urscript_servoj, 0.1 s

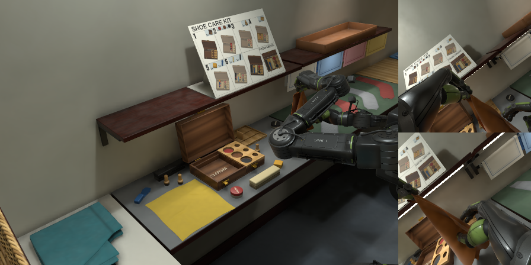R joints 36 40 -58 128 -18 -58 144, 505 -47 184, 57 79 -22, 82 -56 10, 30, tips 15 24 124, 24 69 125, 6 70 125, -10 41 66, -21 39 59. L joints 78 21 -61 123 16 -94 64, 513 -4 328, 63 -14 -77, -75 15 -64, 0, tips 15 -44 125, 26 -47 125, 6 -49 126, -10 -43 56, -22 -42 51. Torso joints 376. Base. Camera -309 1176 913, 69 -54 -48, -64 -77 -6
servoj([0.6250, 0.6944, -1.0177, 2.2309, -0.3164, -1.0108, 2.5146]) # right
rq_move(174) # right
set_thumb([0.015, 0.024, 0.124]) # right
set_index([0.024, 0.069, 0.125]) # right
set_middle([0.006, 0.070, 0.125]) # right
set_ring([-0.010, 0.041, 0.066]) # right
set_little([-0.021, 0.039, 0.059]) # right
servoj([1.3557, 0.3639, -1.0664, 2.1415, 0.2801, -1.6340, 1.1190]) # left
rq_move(255) # left
set_thumb([0.015, -0.044, 0.125]) # left
set_index([0.026, -0.047, 0.125]) # left
set_middle([0.006, -0.049, 0.126]) # left
set_ring([-0.010, -0.043, 0.056]) # left
set_little([-0.022, -0.042, 0.051]) # left
set_torso([0.376])
set_base([0.000, 0.000, 0.0000])

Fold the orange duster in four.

servoj([0.6228, 0.6924, -1.0184, 2.2286, -0.3196, -1.0094, 2.5151]) # right
set_index([0.024, 0.070, 0.125]) # right
set_little([-0.021, 0.039, 0.058]) # right
set_thumb([0.018, -0.071, 0.113]) # left
set_index([0.020, -0.037, 0.120]) # left
set_middle([0.005, -0.036, 0.119]) # left
set_ring([-0.011, -0.044, 0.055]) # left
set_little([-0.021, -0.041, 0.052]) # left
set_base([0.000, 0.000, 0.0001])
